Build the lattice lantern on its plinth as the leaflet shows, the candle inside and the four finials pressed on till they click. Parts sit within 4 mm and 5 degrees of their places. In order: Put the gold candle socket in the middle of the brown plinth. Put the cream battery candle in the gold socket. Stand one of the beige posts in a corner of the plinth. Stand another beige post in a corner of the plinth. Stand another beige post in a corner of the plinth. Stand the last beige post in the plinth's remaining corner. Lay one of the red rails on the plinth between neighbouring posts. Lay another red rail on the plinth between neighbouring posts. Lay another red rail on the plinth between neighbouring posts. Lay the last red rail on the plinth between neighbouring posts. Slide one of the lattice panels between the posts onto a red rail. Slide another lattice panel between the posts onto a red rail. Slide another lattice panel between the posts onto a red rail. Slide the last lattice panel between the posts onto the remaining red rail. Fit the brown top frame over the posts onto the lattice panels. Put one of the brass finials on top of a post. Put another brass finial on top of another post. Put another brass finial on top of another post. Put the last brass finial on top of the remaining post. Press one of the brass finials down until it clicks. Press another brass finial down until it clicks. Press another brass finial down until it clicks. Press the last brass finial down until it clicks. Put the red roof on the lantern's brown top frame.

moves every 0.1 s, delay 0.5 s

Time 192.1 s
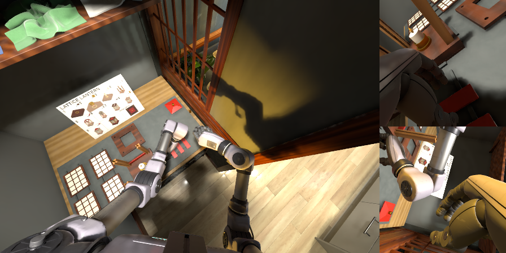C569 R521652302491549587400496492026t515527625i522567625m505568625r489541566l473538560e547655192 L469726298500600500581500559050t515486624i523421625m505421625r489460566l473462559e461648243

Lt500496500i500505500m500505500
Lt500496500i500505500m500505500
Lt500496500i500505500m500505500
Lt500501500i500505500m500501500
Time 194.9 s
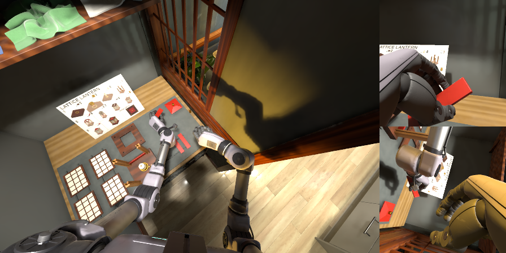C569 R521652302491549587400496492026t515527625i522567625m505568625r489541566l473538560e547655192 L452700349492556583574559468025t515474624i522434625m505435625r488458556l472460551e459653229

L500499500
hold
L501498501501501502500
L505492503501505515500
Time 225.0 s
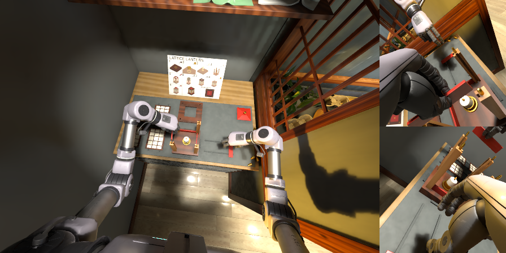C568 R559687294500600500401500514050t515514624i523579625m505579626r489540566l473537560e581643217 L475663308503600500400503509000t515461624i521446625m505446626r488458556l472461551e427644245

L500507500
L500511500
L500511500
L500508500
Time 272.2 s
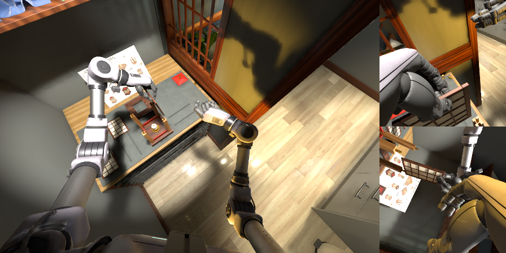C569 R516631324477522595403489479050t515514624i523579625m505579625r489540566l473538560e547650213 L453636336523594476415508448000t514464624i521448624m505449623r488457556l472460551e409624266

L500507500499500501500
L501511500
L500511500
L500508500
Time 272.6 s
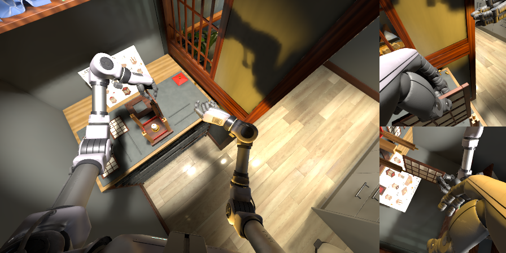C569 R516631324477522595403489479050t515514624i523579625m505579625r489540566l473538560e547650213 L453636336519594471415501448000t514464624i521448624m505449623r488457556l472460551e412622268

L500504500
L500502500
Lt504474489i499512495m500512493
hold
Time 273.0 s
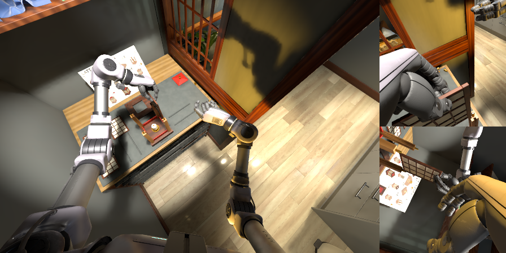C569 R516631324477522595403489479050t515514624i523579625m505579625r489540566l473538560e547650213 L454640336517593469415498448000t514464624i521448624m505449623r488457556l472460551e413623268

hold
hold
hold
L500502500
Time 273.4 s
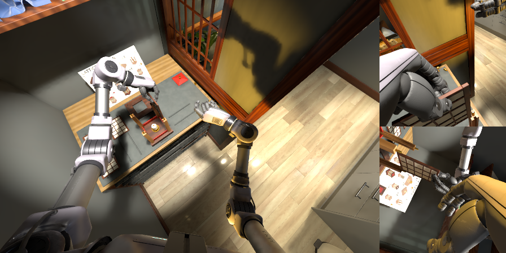C569 R516631324477522595403489479050t515514624i523579625m505579625r489540566l473538560e547650213 L454641336517594469415498448000t514464624i521448624m505449623r488457556l472460551e413624268

L500503500
L500504500
L500504500
L500503500
L500502500
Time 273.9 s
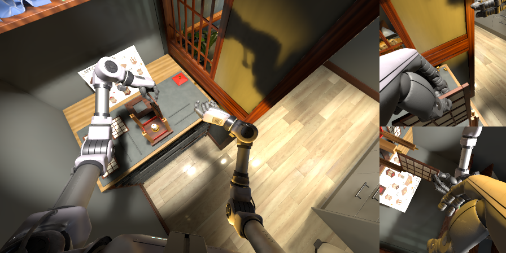C569 R516631324477522595403489479050t515514624i523579625m505579625r489540566l473538560e547650213 L453641336517594469415498448000t514464624i521448624m505449623r488457556l472460551e413624268

hold
L500501500
hold
hold
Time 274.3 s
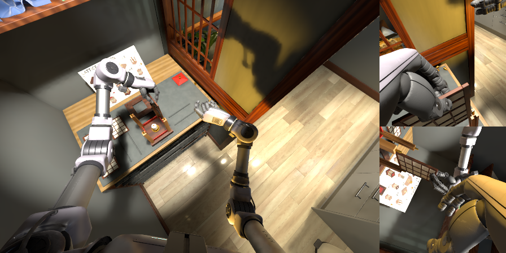C569 R516631324477522595403489479050t515514624i523579625m505579625r489540566l473538560e547650213 L453643336517593469415498448000t514464624i521448624m505449623r488457556l472460551e413624267

L500507500
L500516501
L500528500
L500538500
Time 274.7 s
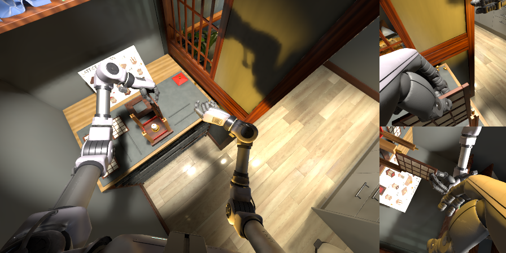C569 R516631324477522595403489479050t515514624i523579625m505579625r489540566l473538560e547650213 L453644336517593469415498448000t514464624i521448624m505449623r488457556l472460551e413624267

L500545500
L500547500
L500546500
L500541500
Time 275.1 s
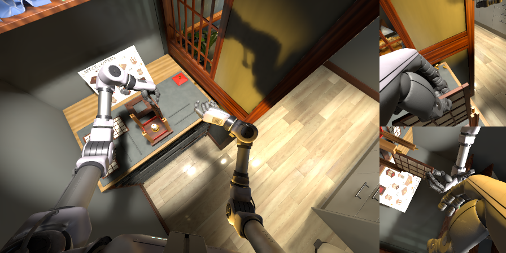C569 R516631324477522595403489479050t515514624i523579625m505579625r489540566l473538560e547650213 L453649336517593469415498448000t514464624i521448624m505449623r488457556l472460551e413625266

L500531500
L500523500t505473488
L500512500
L500506500
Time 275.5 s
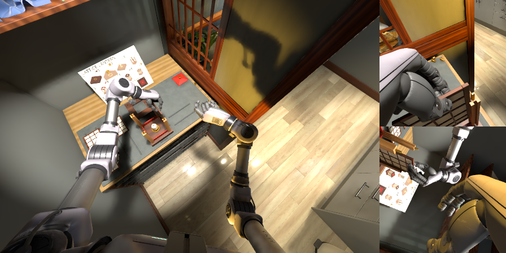C569 R516631324477522595403489479050t515514624i523579625m505579625r489540566l473538560e547650213 L453668336517593468415498448000t514464624i521448624m505449623r488457556l472460551e415629263

hold
hold
hold
Lt502486495i500506497m500506497
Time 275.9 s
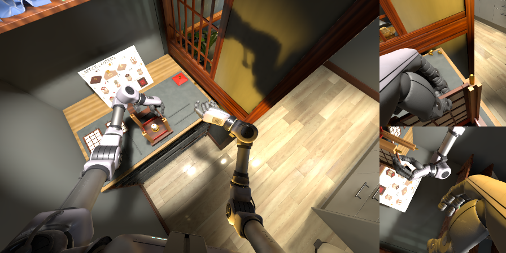C569 R516631324477522595403489479050t515514624i523579625m505579625r489540566l473538560e547650213 L453681336517593469415498448000t514464624i521448624m505449623r488457556l472460551e418630263

L499500500t500501500i500501500m500501500
Li500499500m500499500
L500500500
Lt500499500i500499500m500499500
L500499500t500500499i500499500m500499500
L499494501t500504500i501494500m500494500
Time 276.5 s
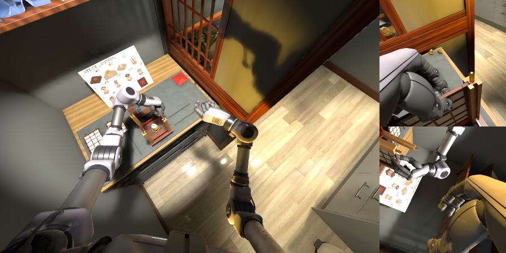C569 R516631324477522595403489479050t515514624i523579625m505579625r489540566l473538560e547650213 L454682336517594469415498448001t515464624i521447624m505449623r488457556l472460551e418630263

L498486503t500508500i501490501m500488501r500502505l500501504
L498472506500500499500t500507501i501491501r500501505
L498459506t500502500r500501505l500501504
L498450504i500498500m500498501r500501505l500501504
L499450501i500499500r500501505l500501504
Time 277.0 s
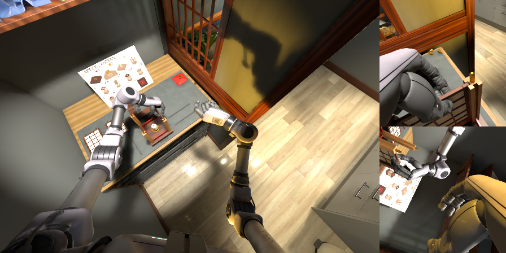C569 R516631324477522595403489479050t515514624i523579625m505579625r489540566l473538560e547650213 L453682336517594469415498448005t515466624i521446624m505447623r488457556l472460551e418630263

L500460499499500500500l500501503
L500473499
L500487499
Ll500500501
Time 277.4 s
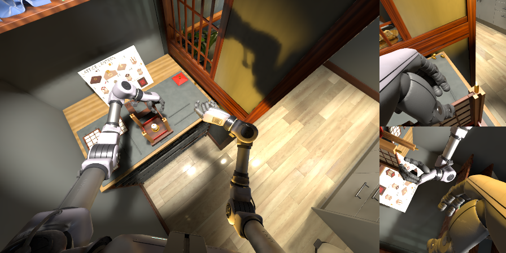C569 R516631324477522595403489479050t515514624i523579625m505579625r489540566l473538560e547650213 L453670338518593469415499447023t515473624i522436625m505436624r488459561l473461555e416628265

L500500500
hold
hold
B506500506
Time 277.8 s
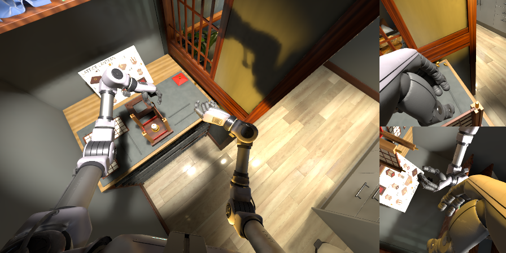C569 R516631324477522595403489479050t515514624i523579625m505579625r489540566l473538560e547650213 L452652338518593469415499447022t515472624i522435625m505435625r489460566l473462559e414625267

B517500517
B529499530
B540499540
L500500500500500501500 B549500550
B556501557
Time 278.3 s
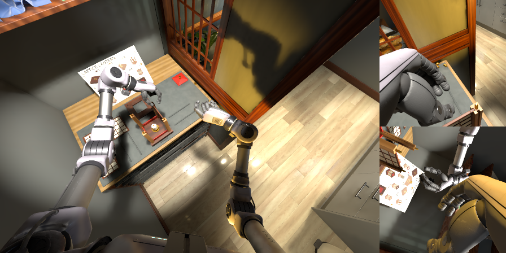C569 R516631324477522595403489479050t515514624i523579625m505579625r489540566l473538560e547650213 L452652338518593469415499447022t515472624i522435625m505435625r489460566l473462560e414625267

B560501561
B563501564
B563502564
B561502562
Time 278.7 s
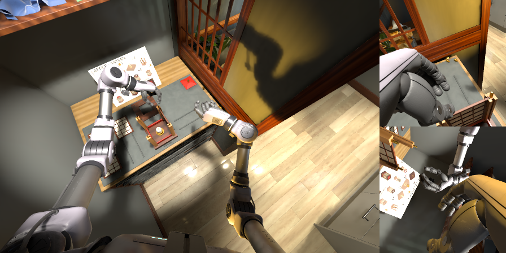C569 R520632332475522594403489477050t515514624i523579625m505579625r489540566l473538560e553651218 L456653345518593469416498446022t515472624i522435625m505435625r489460566l473462560e419625272

B558501559
B551500553
B542500543
B532500533
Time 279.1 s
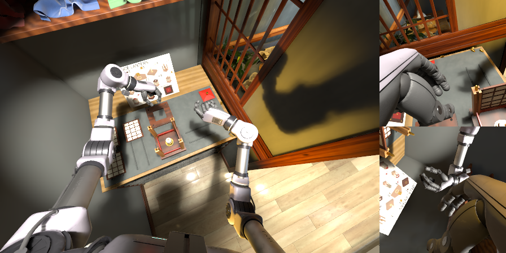C569 R514631334475522594403489476050t515514624i523579625m505579625r489540566l473538560e548650219 L450651346518593469417498445022t515472624i522435625m505435625r489460566l473462560e415624272

B520500521
B508500509
hold
hold
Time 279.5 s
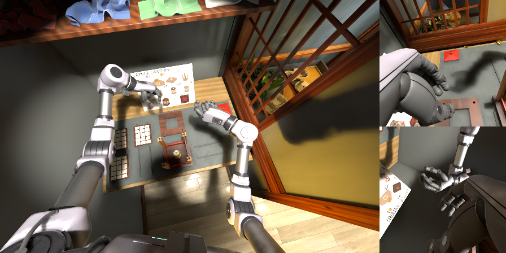C569 R516629330476522595403489478050t515514624i523579625m505579625r489540566l473538560e548649216 L452650343518593469416498446022t515472624i522435625m505435625r489460566l473462560e415623270

hold
hold
hold
R500502500 L500502500
